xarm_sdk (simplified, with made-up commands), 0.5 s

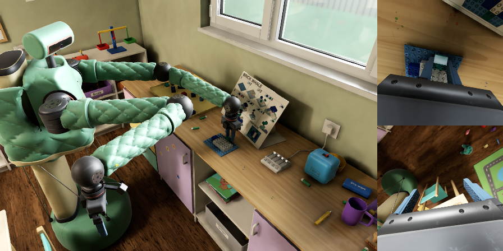R 259 -764 958, 0 0 -100, 0 -100 0, 110. L 902 -250 764, 0 0 -100, 34 -94 0, 30. Camera 420 -1374 1712, 18 79 -58, 97 -24 -3
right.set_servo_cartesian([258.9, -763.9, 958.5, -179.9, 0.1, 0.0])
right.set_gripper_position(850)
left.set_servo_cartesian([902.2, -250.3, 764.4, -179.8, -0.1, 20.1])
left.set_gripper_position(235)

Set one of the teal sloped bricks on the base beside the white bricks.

right.set_servo_cartesian([259.1, -764.0, 958.3, -179.9, 0.1, 0.0])
left.set_servo_cartesian([900.9, -250.8, 749.9, -179.8, -0.1, 20.1])
left.set_gripper_position(0)
